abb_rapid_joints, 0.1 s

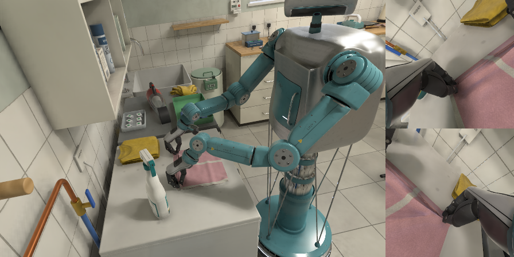R joints 43 0 -33 63 1 -63 31, 611 -82 866, 1 0 -100, 100 2 1, 0, tips 12 36 125, 21 45 124, 8 49 125. L joints 43 8 -36 68 7 -64 34, 608 128 866, 2 0 -100, -100 -2 -2, 0, tips 15 -37 125, 21 -51 126, 5 -49 126. Torso joints 376. Base. Camera 562 820 1555, -5 -84 -53, -99 12 -10
T_ROB_R: MoveAbsJ [43.1,0.0,-32.6,62.6,1.2,-63.1,31.3], vmax, fine, tool0;
T_ROB_R: g_MoveTo 0.0;
T_ROB_R: Set_thumb [12.5,36.1,124.9];
T_ROB_R: Set_index [21.1,44.9,123.8];
T_ROB_R: Set_middle [8.0,48.9,125.1];
T_ROB_L: MoveAbsJ [42.5,8.4,-36.3,68.4,7.0,-64.1,34.4], vmax, fine, tool0;
T_ROB_L: g_MoveTo 0.0;
T_ROB_L: Set_thumb [15.5,-37.0,125.3];
T_ROB_L: Set_index [21.0,-50.5,125.7];
T_ROB_L: Set_middle [5.0,-49.1,126.2];
Set_torso [376.3];
Set_base [0.0,0.0,0.0];

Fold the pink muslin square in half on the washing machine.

T_ROB_R: MoveAbsJ [42.3,0.5,-32.6,64.8,1.1,-64.6,31.3], vmax, fine, tool0;
T_ROB_R: Set_thumb [19.0,70.6,108.4];
T_ROB_R: Set_index [18.1,26.6,113.4];
T_ROB_R: Set_middle [5.2,38.6,119.5];
T_ROB_L: MoveAbsJ [42.1,8.7,-36.3,70.1,6.9,-65.4,34.5], vmax, fine, tool0;
T_ROB_L: Set_thumb [19.0,-72.9,107.6];
T_ROB_L: Set_index [18.6,-26.9,113.4];
T_ROB_L: Set_middle [5.0,-35.6,118.2];
